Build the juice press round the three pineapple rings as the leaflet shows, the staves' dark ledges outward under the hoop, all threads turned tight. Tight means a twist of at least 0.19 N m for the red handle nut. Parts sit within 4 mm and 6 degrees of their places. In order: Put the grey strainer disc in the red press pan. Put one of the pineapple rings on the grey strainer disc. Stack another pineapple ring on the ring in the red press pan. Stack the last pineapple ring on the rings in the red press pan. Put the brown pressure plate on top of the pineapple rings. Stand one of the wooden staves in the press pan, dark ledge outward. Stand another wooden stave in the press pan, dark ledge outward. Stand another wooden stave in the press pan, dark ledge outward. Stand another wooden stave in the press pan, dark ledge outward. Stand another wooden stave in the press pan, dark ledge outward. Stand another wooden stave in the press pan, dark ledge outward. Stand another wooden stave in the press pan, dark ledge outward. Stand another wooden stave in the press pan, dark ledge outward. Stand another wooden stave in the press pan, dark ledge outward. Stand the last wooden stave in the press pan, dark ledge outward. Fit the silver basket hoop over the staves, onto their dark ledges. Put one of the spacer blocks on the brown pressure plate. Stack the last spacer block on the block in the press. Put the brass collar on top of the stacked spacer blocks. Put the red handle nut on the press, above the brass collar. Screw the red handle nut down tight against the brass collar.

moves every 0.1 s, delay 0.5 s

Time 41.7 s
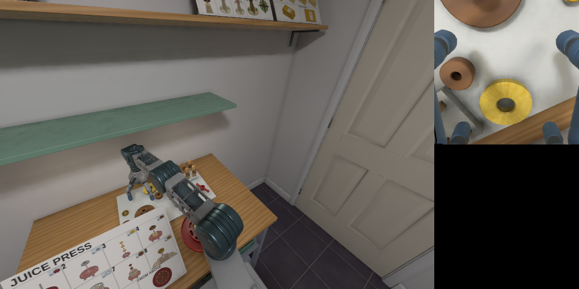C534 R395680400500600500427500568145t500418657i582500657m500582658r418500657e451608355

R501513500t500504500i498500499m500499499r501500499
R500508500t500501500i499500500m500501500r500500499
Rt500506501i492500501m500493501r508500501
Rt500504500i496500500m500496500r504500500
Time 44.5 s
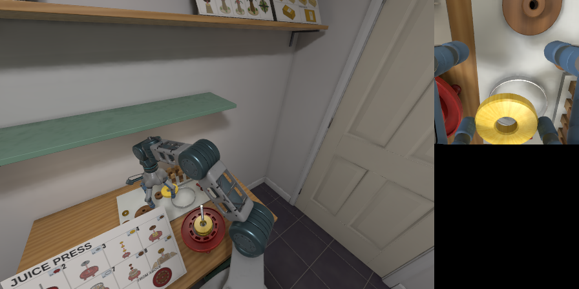C534 R433655374504600497533501594117t500433658i567500658m500569657r431500657e490572339

R544488480502533497500m500492500r509500501
R534496486501525499500m500491500r509500500
R523500491501517500500
R512502496500509499500r510500500
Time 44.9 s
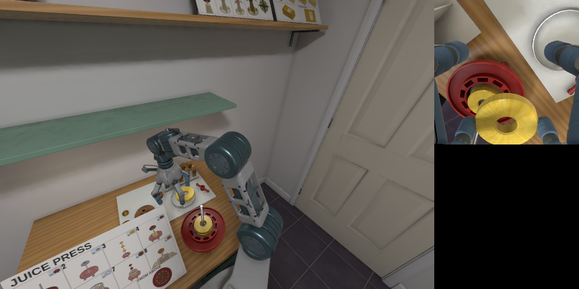C534 R453643365505600496578498562117t500433658i567500658m500569657r431500657e506563331

hold
R500500500
Rm500490501
Rr510500500
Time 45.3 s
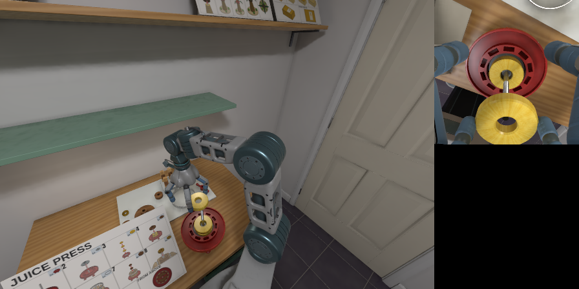C534 R471639358505600497598496520117t500433658i567500658m500568657r432500657e525557320

hold
R500503500
R501510499m500489500r510500500
R501519499
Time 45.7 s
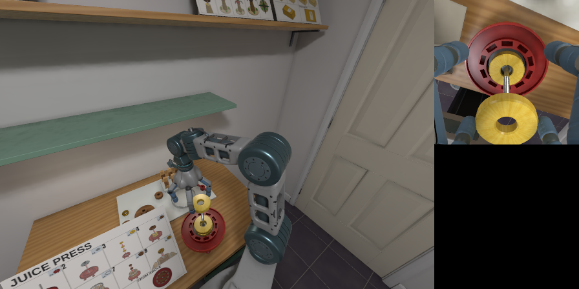C534 R472639357506600496598495518117t500433658i567500658m500568657r432500657e526557320

R500527500r511500500e496505504
R500532500e494506505
R501534500m500489500e492505506
R500534500e491505508
